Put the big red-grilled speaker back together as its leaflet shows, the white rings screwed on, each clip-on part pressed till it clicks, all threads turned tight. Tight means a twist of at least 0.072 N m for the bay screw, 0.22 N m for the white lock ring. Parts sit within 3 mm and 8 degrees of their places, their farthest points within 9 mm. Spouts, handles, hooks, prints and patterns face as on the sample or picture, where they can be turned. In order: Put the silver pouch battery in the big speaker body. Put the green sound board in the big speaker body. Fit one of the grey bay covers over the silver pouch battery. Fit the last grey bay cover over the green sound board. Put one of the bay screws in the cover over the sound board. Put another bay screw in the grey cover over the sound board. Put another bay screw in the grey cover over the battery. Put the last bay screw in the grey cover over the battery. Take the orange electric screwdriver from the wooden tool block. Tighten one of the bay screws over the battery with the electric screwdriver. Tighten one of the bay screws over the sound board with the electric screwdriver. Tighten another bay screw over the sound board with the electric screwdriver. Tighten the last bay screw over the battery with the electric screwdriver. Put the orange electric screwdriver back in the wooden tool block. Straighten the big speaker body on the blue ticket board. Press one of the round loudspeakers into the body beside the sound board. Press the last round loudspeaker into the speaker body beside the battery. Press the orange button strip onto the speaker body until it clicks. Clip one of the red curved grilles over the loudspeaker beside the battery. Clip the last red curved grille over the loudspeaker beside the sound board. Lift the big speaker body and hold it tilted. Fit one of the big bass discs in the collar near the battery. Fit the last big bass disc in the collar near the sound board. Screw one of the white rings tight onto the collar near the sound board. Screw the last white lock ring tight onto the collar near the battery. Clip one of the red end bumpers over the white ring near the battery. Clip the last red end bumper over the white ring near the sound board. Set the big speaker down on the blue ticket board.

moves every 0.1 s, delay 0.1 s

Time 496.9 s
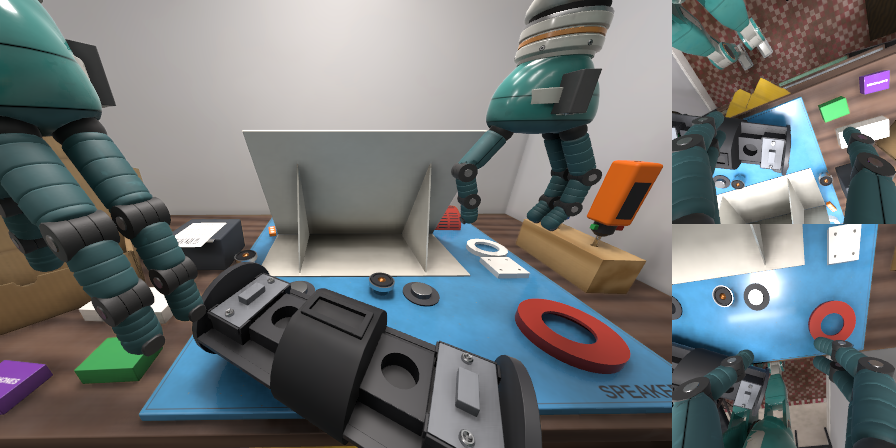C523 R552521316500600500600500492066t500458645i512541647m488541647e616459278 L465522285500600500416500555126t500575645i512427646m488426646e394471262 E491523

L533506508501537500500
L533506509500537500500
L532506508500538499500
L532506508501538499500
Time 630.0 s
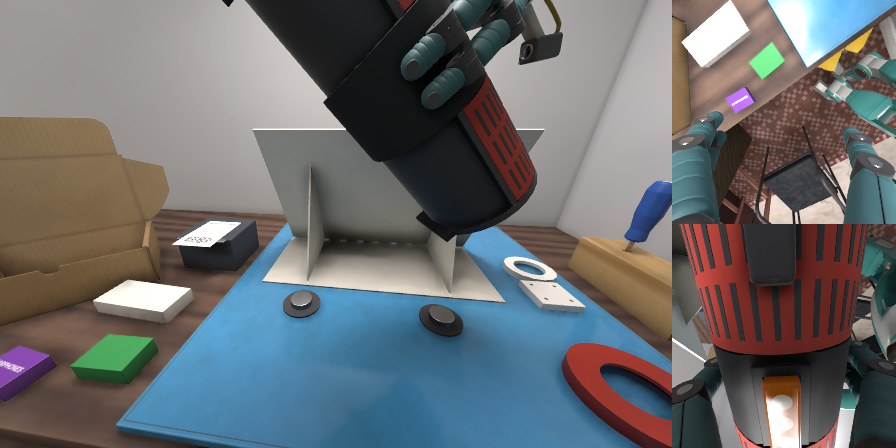C523 R514490310430571489516500401104t500439646i512560647m488560647e618463277 L426522281500600499570500428126t500575645i512426647m488427646e370468231 E491523

B496512466
B495516455
B494520446
B493522439
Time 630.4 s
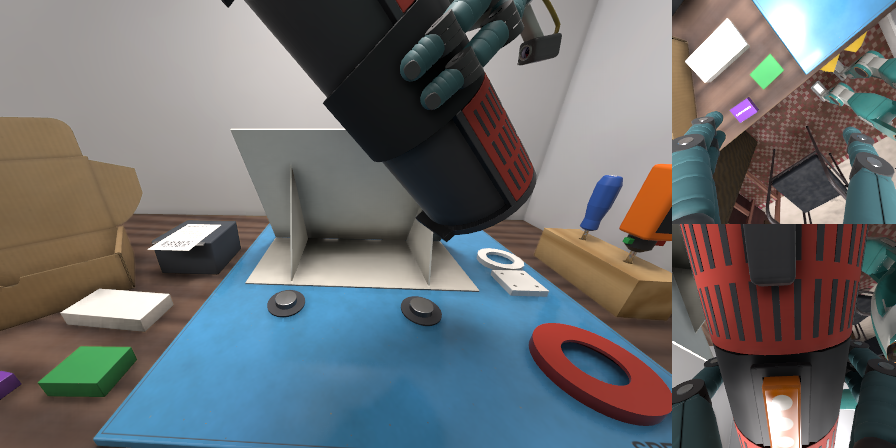C523 R514490310430571489516500401104t500439646i512560647m488560647e618464275 L426522281500600499570500428126t500575645i512426646m488426646e370468233 E491523

B492524432
B492526428
B492527424
B492527424
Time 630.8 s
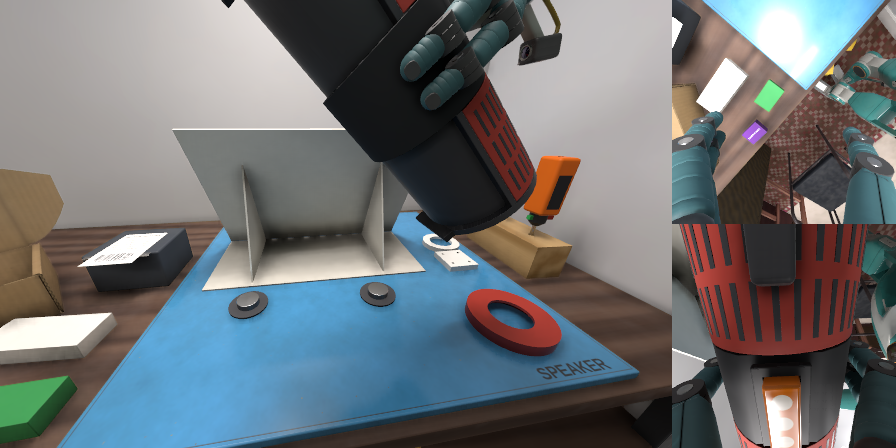C523 R514490310430571489516500401104t500439646i512560647m488560647e618464274 L426522281500600499570500428126t500575645i512426646m488426646e370468234 E491523

B492527425
B492526428
B493525432
B494522439
